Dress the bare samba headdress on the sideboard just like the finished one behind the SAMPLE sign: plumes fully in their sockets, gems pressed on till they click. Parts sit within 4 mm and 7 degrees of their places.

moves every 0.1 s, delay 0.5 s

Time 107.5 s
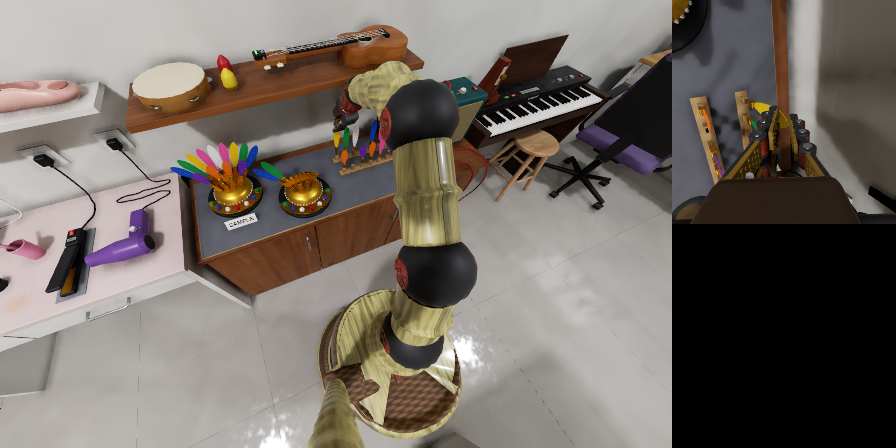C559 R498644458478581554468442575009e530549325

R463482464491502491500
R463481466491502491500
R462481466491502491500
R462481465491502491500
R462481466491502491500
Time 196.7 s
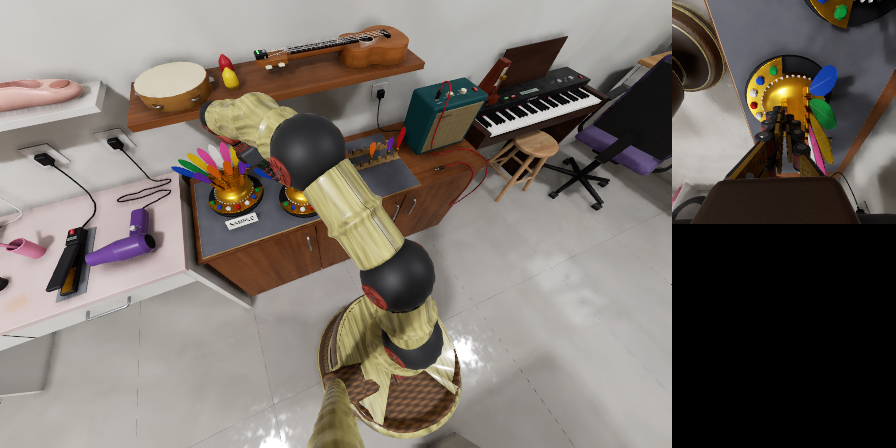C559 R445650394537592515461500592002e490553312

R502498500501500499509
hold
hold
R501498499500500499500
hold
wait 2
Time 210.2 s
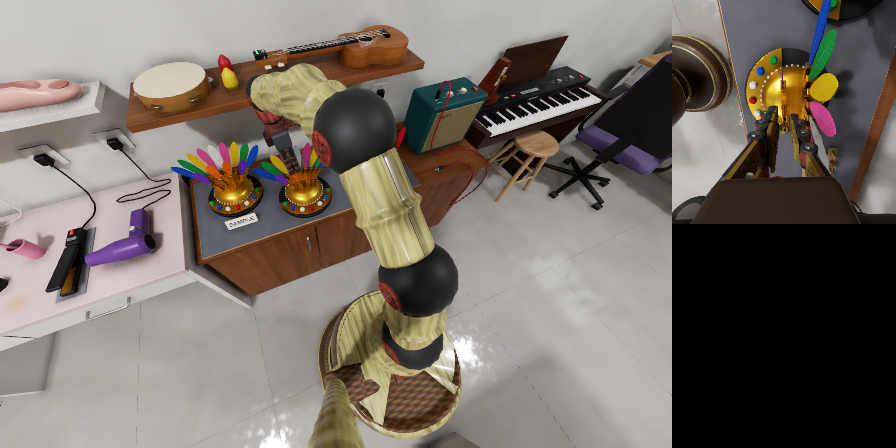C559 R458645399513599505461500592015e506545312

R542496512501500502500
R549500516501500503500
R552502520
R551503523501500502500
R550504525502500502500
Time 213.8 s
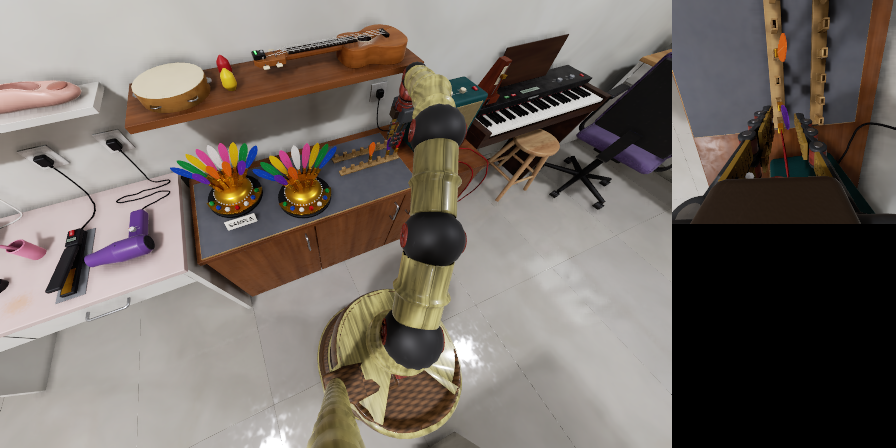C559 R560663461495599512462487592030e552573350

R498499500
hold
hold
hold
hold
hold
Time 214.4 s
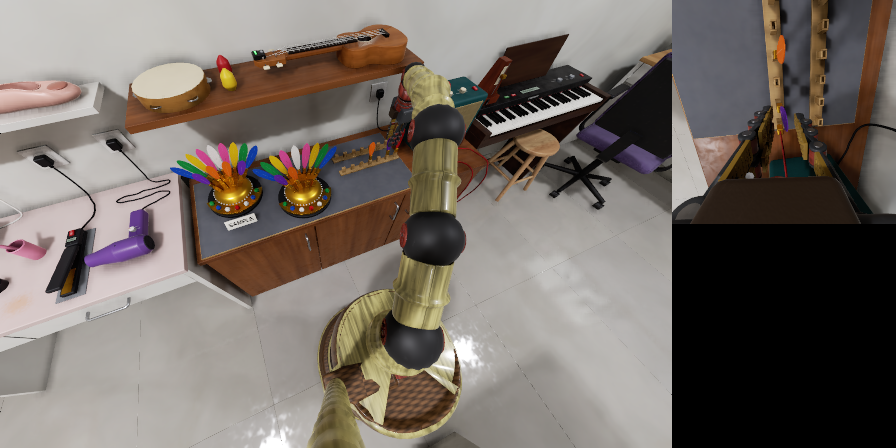C559 R559663461495599512462487592030e552574350

hold
hold
hold
hold
hold
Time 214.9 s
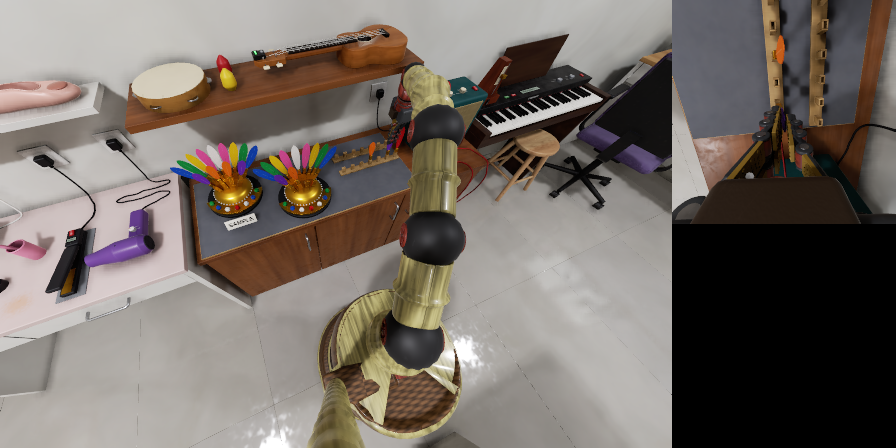C559 R559663461495599511462488592005e551574350

R499491501
R499484501
R498476501
R497473501
R495471497502499501500
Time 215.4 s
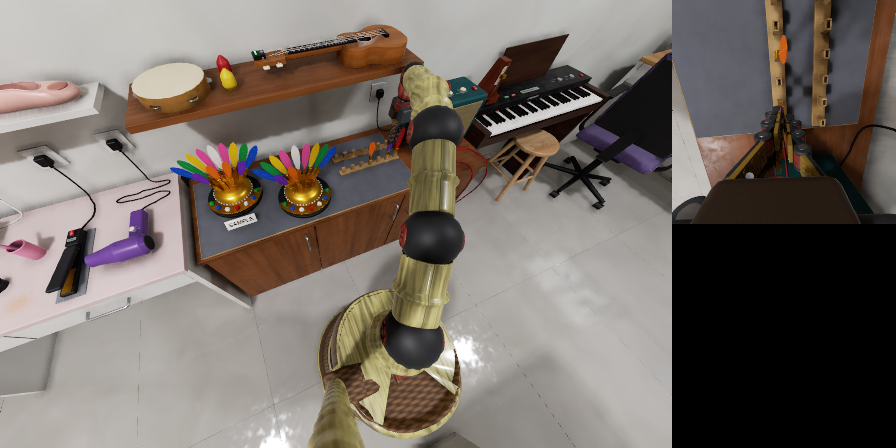C559 R559663461496599510462490592003e551575351

R491473489501499502500
R483477476498500503500
R473481468496500504500
R464485466495499505500
R460486467494499506500
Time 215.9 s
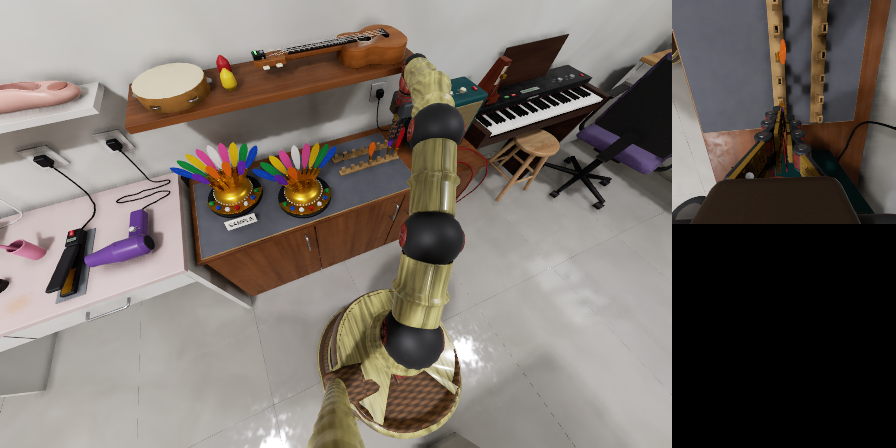C559 R559655461496599510462489592002e551571349

R458488468494500507500
R456488470494500507500
R455488471494499507500
R454489472494499507500
R454491472494499507500
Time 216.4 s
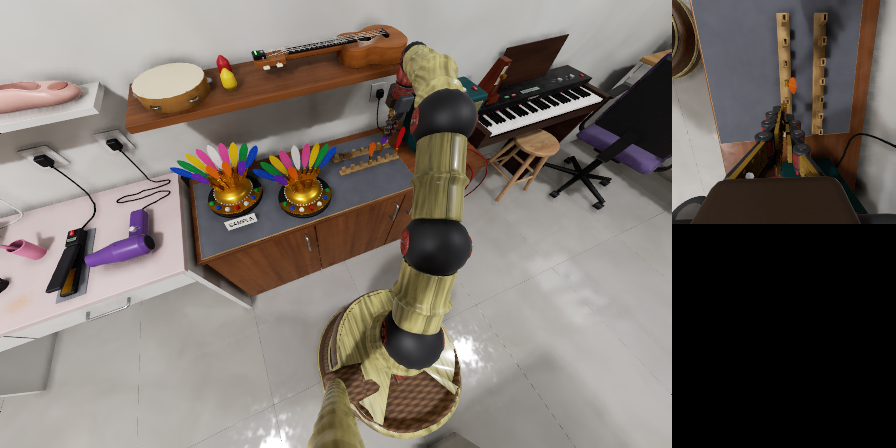C559 R548646449490599507461490592002e547560341

R453491472495499507500
R453491472495500507500
R454491473495500506500
R455493473494499506500
R457496474494499506500
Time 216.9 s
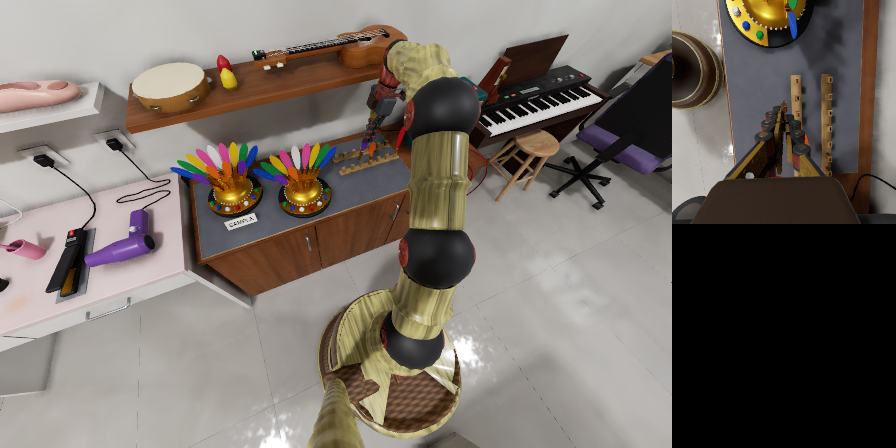C559 R526640433479598497462494592002e541551332

R463502479496500506500
R471508484497500504500
R482512490
R491512495
R497507498500500501500
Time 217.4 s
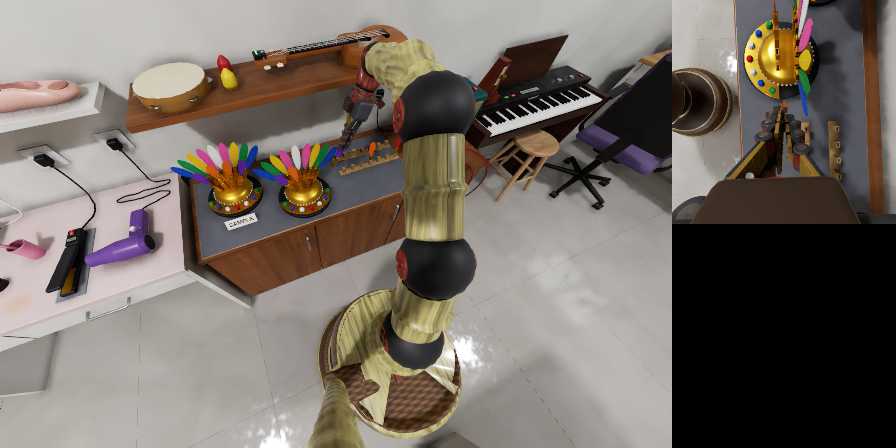C559 R502637419469594489461498592002e534546326

hold
hold
hold
hold
hold
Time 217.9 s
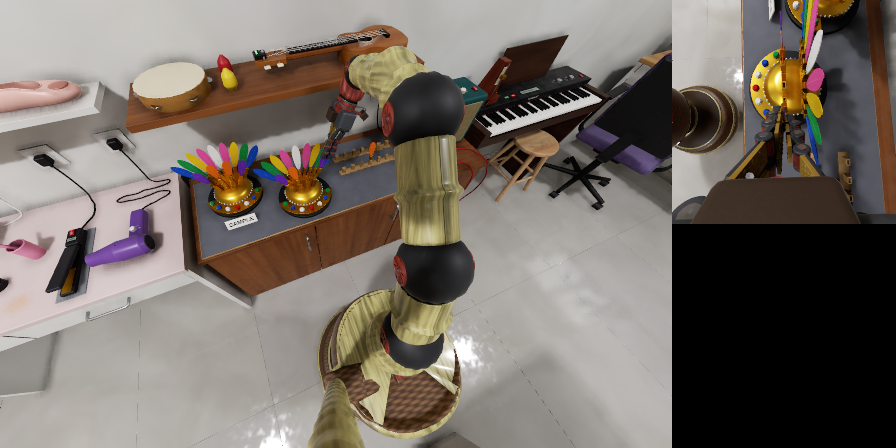C559 R488641412464592484461501592002e531546324

R502498499
hold
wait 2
R500499500
R500501500
R499503499
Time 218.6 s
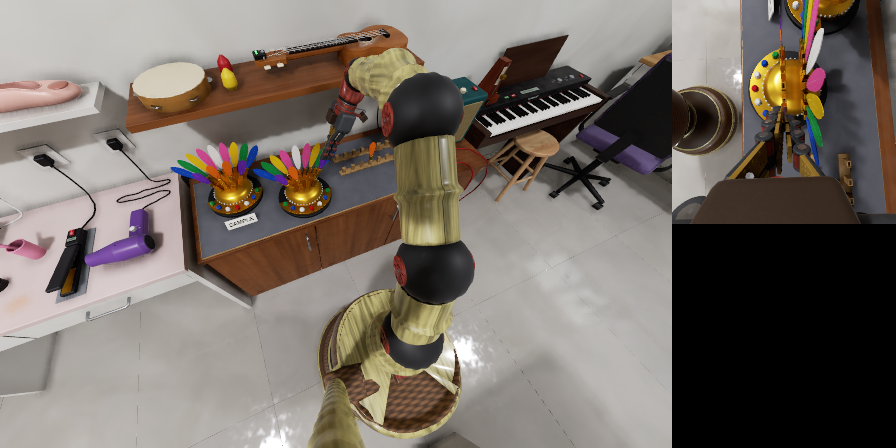C559 R488642412463592484461500592002e531546324

R498504498
R498503498
R498503499
R499503499
R499504498
R499504498
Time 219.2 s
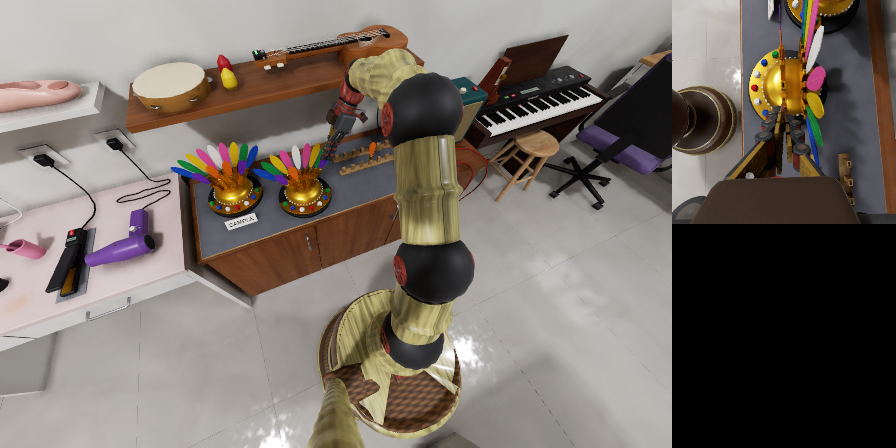C559 R488643412463592484461500592002e530547324

R498504498
R498505498
R499504498
R499504498
R499504498
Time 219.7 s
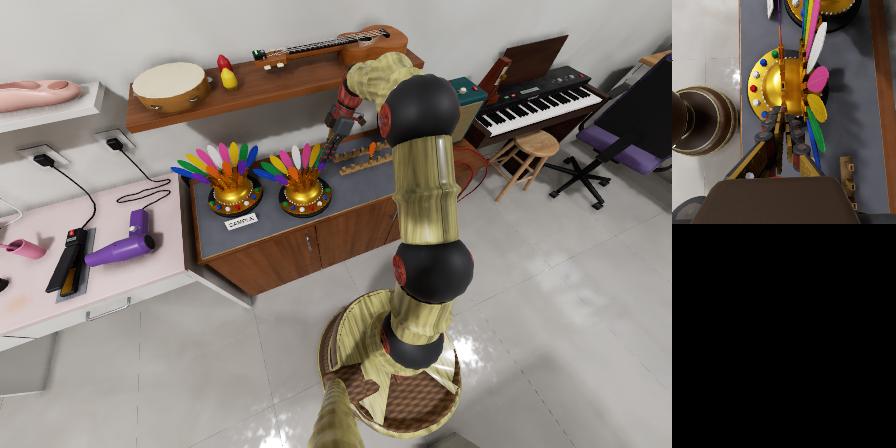C559 R487646411463592484461500592002e530547325

R499504499
R499504499
R499504498
R499504498
R501498499
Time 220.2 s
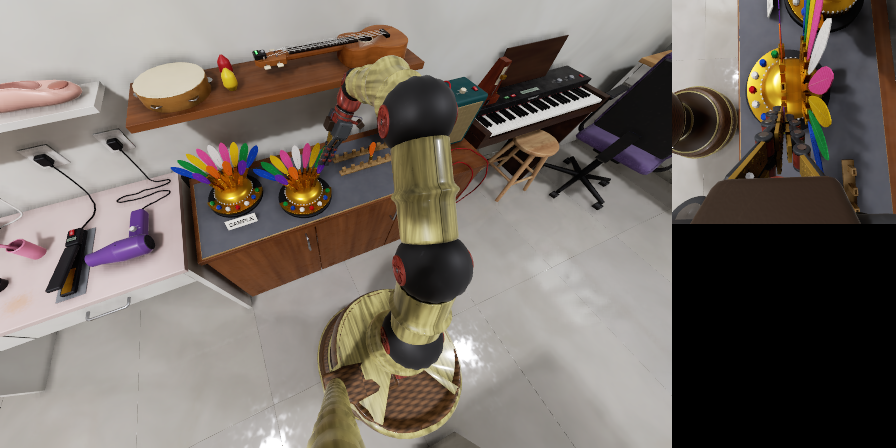C559 R486648411463591484461500592002e529548325

hold
hold
hold
hold
hold
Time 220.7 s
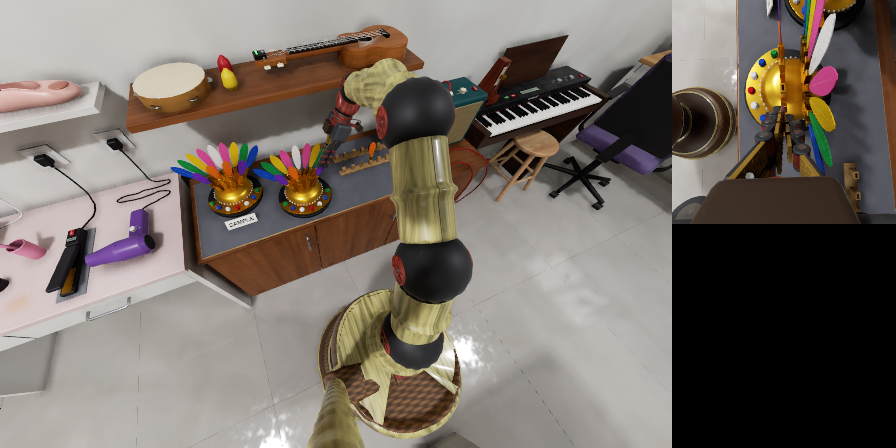C559 R485651411463591484461500592002e529549326

R501499499500500500510
R501498499500500500509
hold
hold
hold
hold
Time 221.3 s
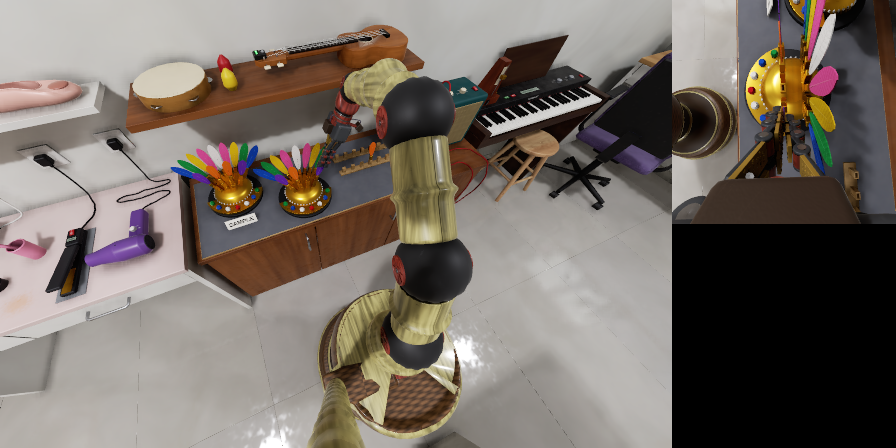C559 R485650411463591484461500592002e529549326

hold
hold
hold
hold
R504492501
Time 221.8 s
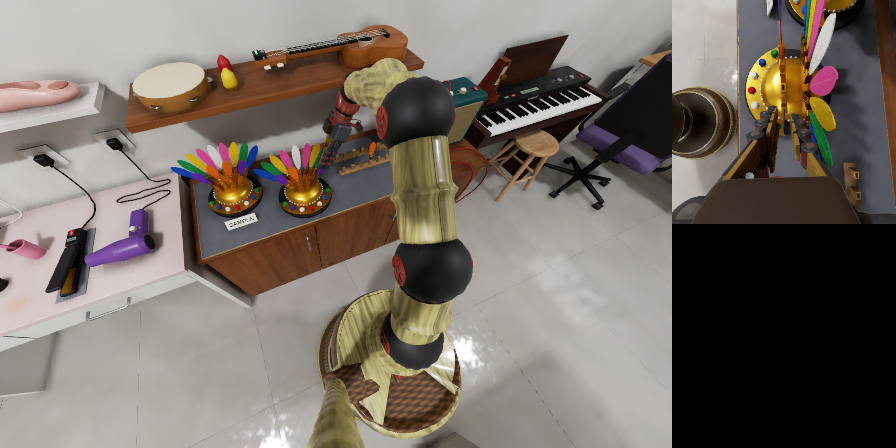C559 R485650410463591484461500592015e529549326

R506486502500500500515
R508480502
R511479502501500500500
R518480505502500498500
R527483509503500497500
R535491516504500495500
R541500523506500493500
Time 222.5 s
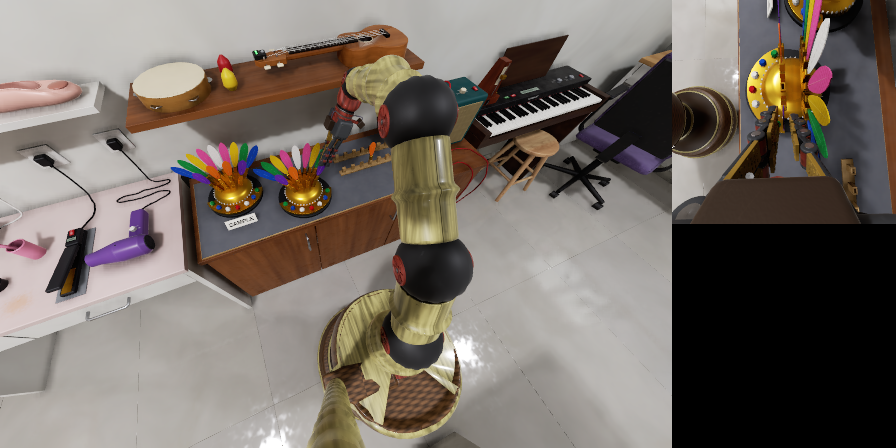C559 R487646411463591484461501592015e530547325

R542506529507501492500
R541507532507501491500
R541508533507501491500
R540509533507501491500
R541510533507501492500
